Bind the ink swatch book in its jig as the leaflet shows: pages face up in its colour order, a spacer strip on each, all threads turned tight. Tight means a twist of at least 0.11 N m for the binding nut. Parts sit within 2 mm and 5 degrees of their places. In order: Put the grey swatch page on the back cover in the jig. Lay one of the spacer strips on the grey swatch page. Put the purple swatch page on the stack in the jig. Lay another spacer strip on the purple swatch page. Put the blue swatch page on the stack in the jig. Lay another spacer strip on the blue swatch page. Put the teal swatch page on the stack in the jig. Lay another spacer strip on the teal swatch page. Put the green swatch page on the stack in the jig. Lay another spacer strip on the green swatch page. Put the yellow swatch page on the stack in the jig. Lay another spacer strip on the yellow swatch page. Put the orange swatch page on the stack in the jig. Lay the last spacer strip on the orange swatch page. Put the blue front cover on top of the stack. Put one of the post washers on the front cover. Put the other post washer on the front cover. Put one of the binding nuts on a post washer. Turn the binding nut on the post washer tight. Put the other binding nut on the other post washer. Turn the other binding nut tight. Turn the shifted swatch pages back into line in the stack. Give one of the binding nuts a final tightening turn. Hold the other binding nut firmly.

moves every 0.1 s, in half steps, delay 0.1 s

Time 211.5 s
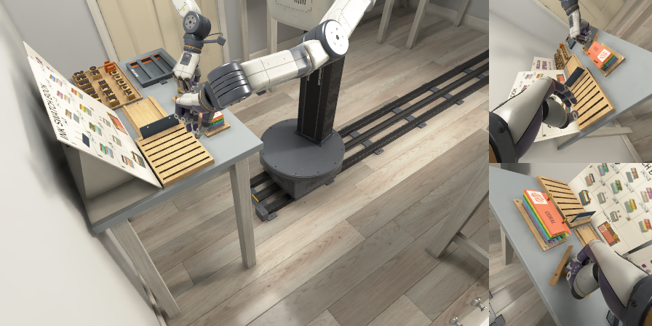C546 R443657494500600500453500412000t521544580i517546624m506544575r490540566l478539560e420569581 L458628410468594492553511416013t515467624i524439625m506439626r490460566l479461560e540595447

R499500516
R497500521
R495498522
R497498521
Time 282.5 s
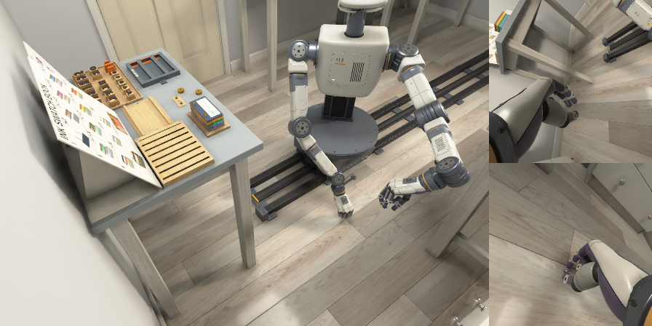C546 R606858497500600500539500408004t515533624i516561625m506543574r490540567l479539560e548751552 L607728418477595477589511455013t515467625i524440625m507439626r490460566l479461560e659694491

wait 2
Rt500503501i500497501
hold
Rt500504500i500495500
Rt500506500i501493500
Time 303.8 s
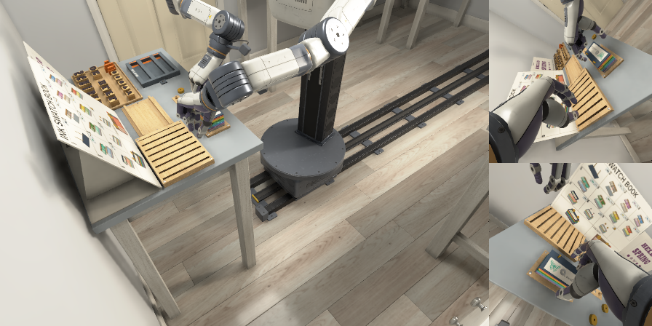C546 R460644462497600497421496439047t515503624i515588622m507544574r490540566l479539560e435595549 L459628411469595492553511416013t515467625i524440625m507439626r490460566l479461560e541594448

Rt501511484i502489487
Rt501510486i502491491
Rt501511491i501491498
Rt501510497i501494500
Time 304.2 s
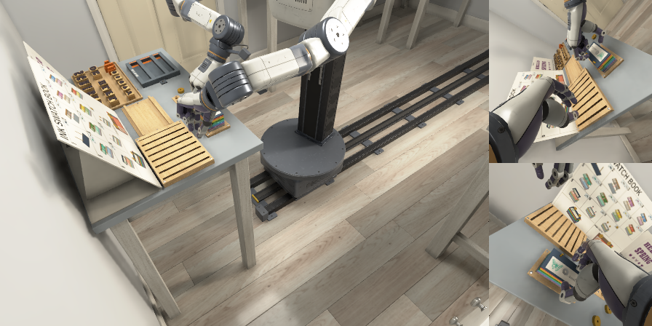C546 R460645462497600497421496439028t516516608i517574608m507544574r490540566l479539560e435596549 L459628411469595492553511416013t515467625i524440625m507439626r490460566l479461560e541594448

Rt500505499i500495500
hold
hold
Rt500501500
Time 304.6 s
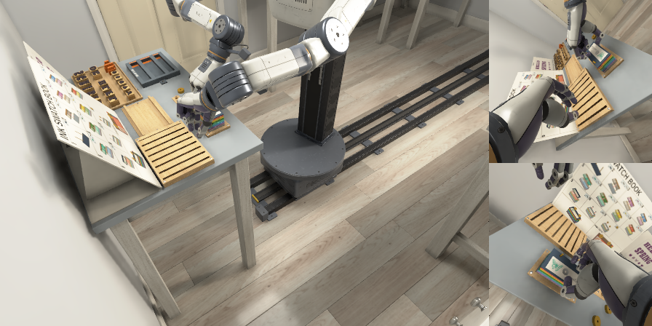C546 R460645462497600497421496439018t516523607i517568608m507544574r490540566l479539560e435596549 L459628411469595492553511416013t515467625i524440625m507439626r490460566l479461560e541594448

hold
Rt501503500
Rt500500499i500498499
R500506500t500501500i500497500
R500514500t500501500i500498500
R500520500t500503499i500498499m500500497r500500498l500501498
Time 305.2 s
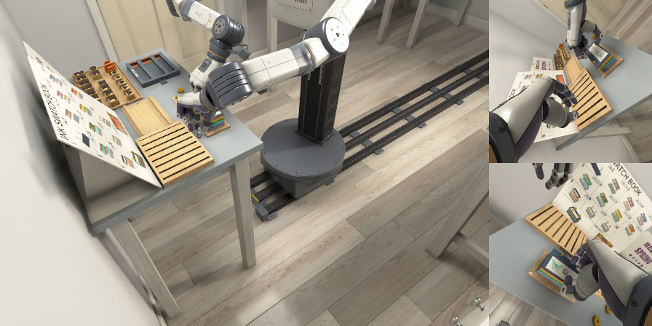C546 R460646462497600497421496439015t517525606i517566608m507544574r490540566l479539560e435596549 L459628411469595492553511416013t515467625i524440625m507439626r490460566l479461560e541594448

R500518500t500502500i500499500m499500500r499500500l501500500
R500516500t500502499i500497499m500500499r500500499l500500499
R500512500501500502500t500500501i500500501m500500502r500500501l500500501
R500508500t501503499i501497499m500500499r500500499l500500499
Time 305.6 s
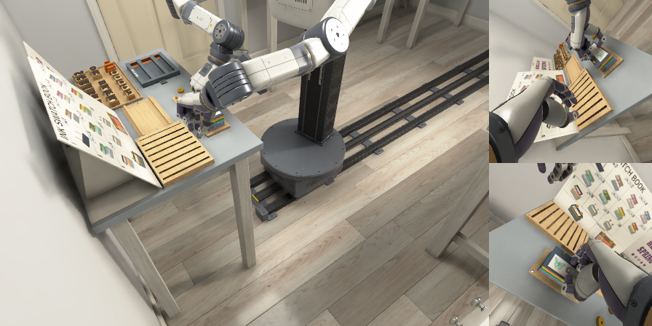C546 R460650462497600497421496439011t517528606i518564607m506544573r490540565l479539559e436598549 L459628411469595492553511416013t515467625i524440625m507439626r490460566l479461560e541594448

Rt501501500i500501500m500500501r500500501l500500501
hold
Rt500500501
hold
hold
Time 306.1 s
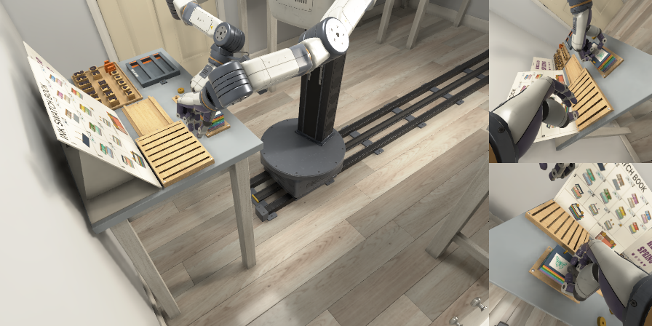C546 R460650462496600497421495439010t518530606i518565607m506544574r490540566l478539560e436598549 L459628411469595492553511416013t515467625i524440625m507439626r490460566l479461560e541594448

R500502500
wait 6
Rt500504500i500495500
R498502501t500505500
hold
Ri501495500
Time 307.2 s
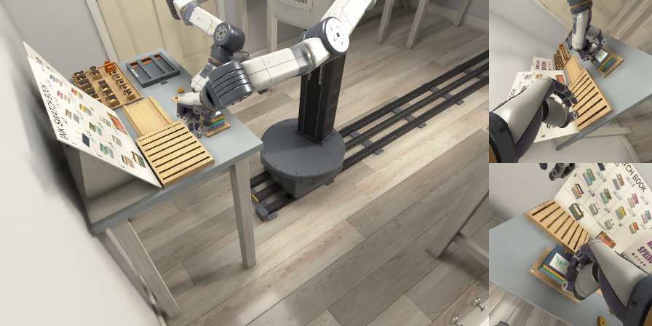C546 R460650462496600497421495439003t518534606i518560608m506544574r490540566l478539560e436599549 L459628411469595492553511416013t515467625i524440625m507439626r490460566l479461560e541594448

hold
Rt500498500i500499499r500500499
Rt500500498i500498498m500500497r500500497l501500497
hold
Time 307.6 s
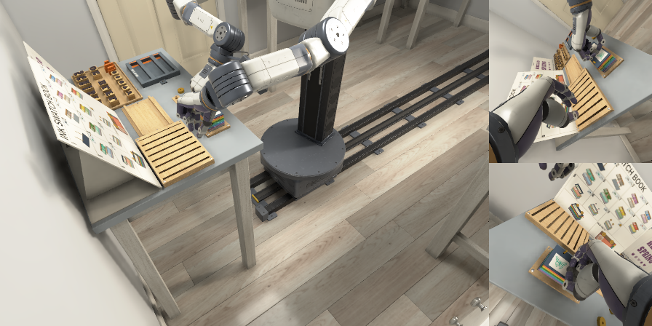C546 R459650462496600497421495439003t518533606i518559608m506544574r490540566l478539560e436598549 L459628411469595492553511416013t515467625i524440625m507439626r490460566l479461560e541594448

R500500500t500503499i500497499m500500497r500500497
Rt500503500m500500497r500500497l500500498
R500500500m500500497r500500497l500500498
R500502500m500500497l500501498
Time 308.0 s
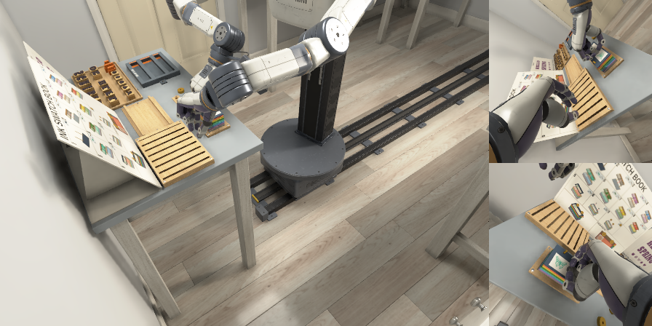C546 R459650462496600497421495439003t518533606i518559608m507544569r490540561l479539556e436599549 L459628411469595492553511416013t515467625i524440625m507439626r490460566l479461560e541594448

Rm500500497r500501498
hold
hold
hold
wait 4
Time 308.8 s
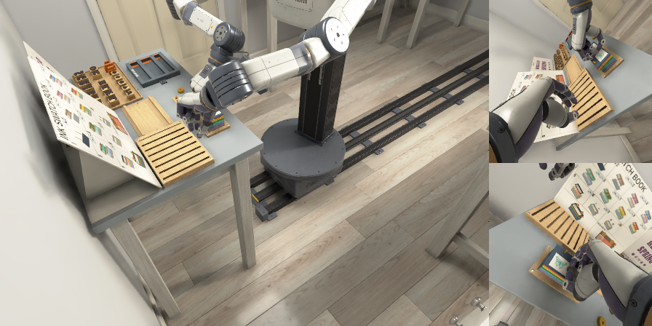C546 R459650462496600497421495439003t518533606i518559608m507544566r490541559l478540554e436599549 L459628411469595492553511416013t515467625i524440625m507439626r490460566l479461560e541594448

hold
Rt500501499i500498499l500500499
Rt500501500i500499500l500500499
Rt500498500i500502500l500500501
R500500500t500497500i500503500l500500501
hold
R500500500
hold
Rt500499500
Rt500498501
hold
Rt500499501
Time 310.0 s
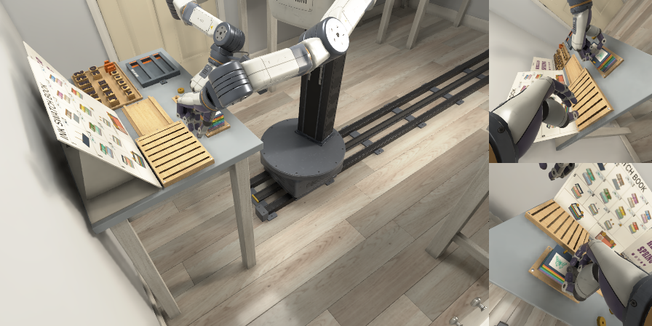C546 R459650462496600497421495439008t518530606i518562608m507544566r490541559l478540555e436599549 L459628411469595492553511416013t515467625i524440625m507439626r490460566l479461560e541594448

hold
hold
R502500499
hold
R501502497
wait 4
R500500500
R500498500
hold
hold
R502498499t500501500i499501500m500500503r500500502l500500502
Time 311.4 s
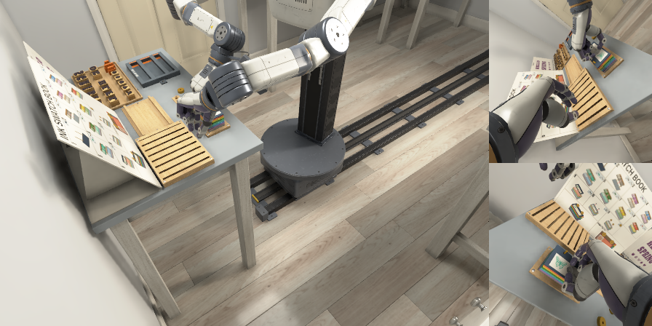C546 R460650462496600497421495439008t518530607i518562608m507544567r490541560l478540555e436598549 L459628411469595492553511416013t515467625i524440625m507439626r490460566l479461560e541594448

R502500499m500500504
Ri500501500m500500505l501499503
R500504500m500500504r500500502l501499503
Rm500500504
Rr500500502
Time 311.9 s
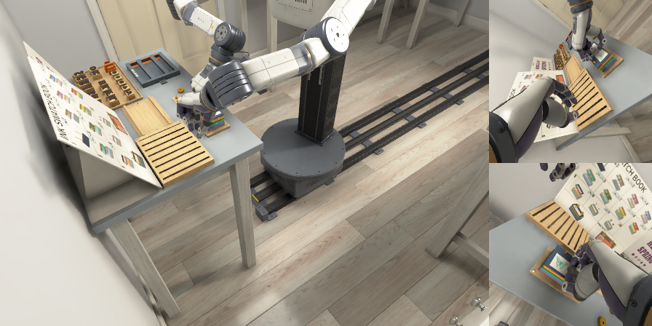C546 R460650461496600497421495439007t518531606i518563608m507544573r490541563l479539559e436599548 L459628411469595492553511416013t515467625i524440625m507439626r490460566l479461560e541594448

Rr500500502l500500501
hold
Rr500500502
Rr500499501
hold
Rt500505500i501495500r500500501
Ri500495500
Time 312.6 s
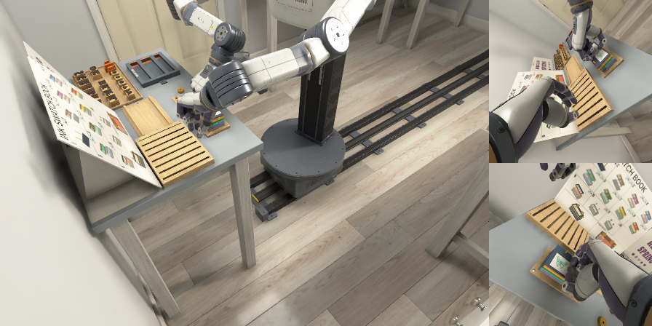C546 R460650461496600497421495439007t518531606i518563608m507544574r490540565l479539559e436599548 L459628411469595492553511416013t515467625i524440625m507439626r490460566l479461560e541594448

Ri500495500
Rt500498500i500499499
Rt500500499i500497498m500500499r500500499l500500499
Rt500501498m500500497r500500497l501500497
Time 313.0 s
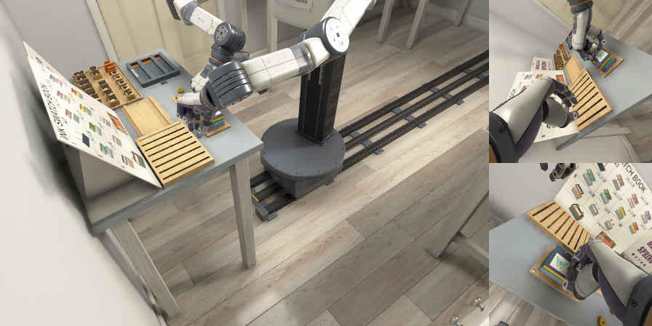C546 R460650461496600497421495439003t518533606i518559608m507544574r490541566l479539559e436599548 L459628411469595492553511416013t515467625i524440625m507439626r490460566l479461560e541594448

Rt500502499
Ri500497499m500500497r500500497l501500497
Rt500502499m500500497r499500497
Rm500500497l500501498
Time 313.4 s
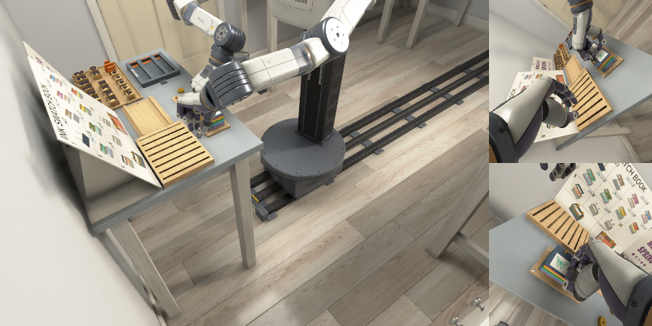C546 R460650461496600497421495439003t518534606i518559608m507544570r490540562l479539556e436599548 L459628411469595492553511416013t515467625i524440625m507439626r490460566l479461560e541594448

Rm500500497r500501497
hold
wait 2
R500494500
R500488500
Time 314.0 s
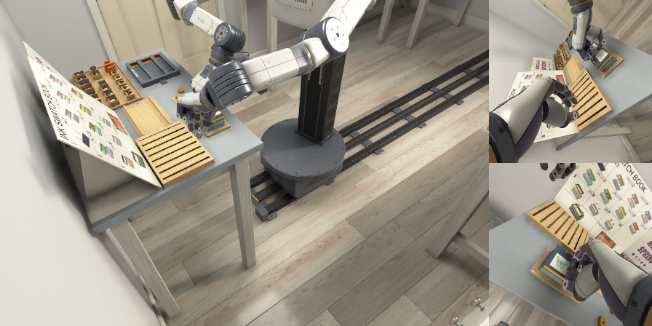C546 R460650461496600497421495439003t518534606i518559608m507544567r490541559l479540554e436599548 L459628411469595492553511416013t515467625i524440625m507439626r490460566l479461560e541594448

R500484500
R501484497
R499486494l500501499
R497490488
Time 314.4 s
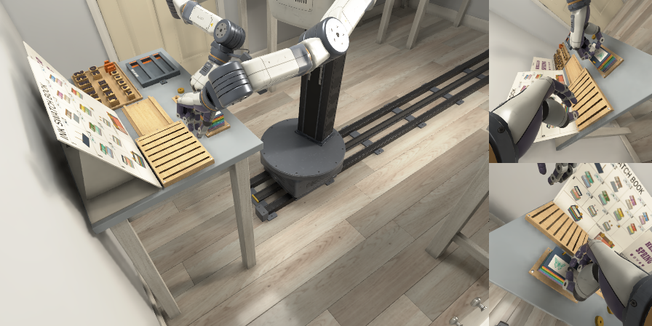C546 R460647461496600497421495439003t518534606i518559608m507544567r490541559l479540554e436597548 L459628411469595492553511416013t515467625i524440625m507439626r490460566l479461560e541594448

R497496484
R495498480
R495500478
R495500478
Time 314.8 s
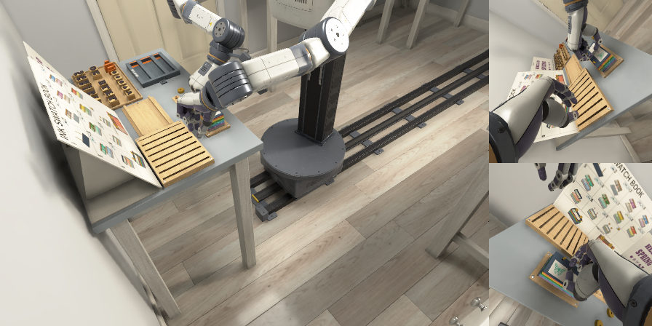C546 R459646458496600497421495439003t518534606i518559608m507544567r490541559l479541554e438597546 L459628411469595492553511416013t515467625i524440625m507439626r490460566l479461560e541594448

R495500478
R495500478
R495500478499500498500
R495502480
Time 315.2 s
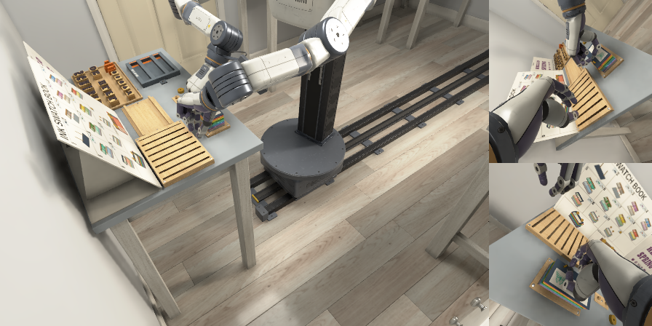C546 R458646453496600497421495439003t518534606i518559608m507544567r490541559l479541554e440597543 L459628411469595492553511416013t515467625i524440625m507439626r490460566l479461560e541594448

R497502488500500500500
hold
hold
hold
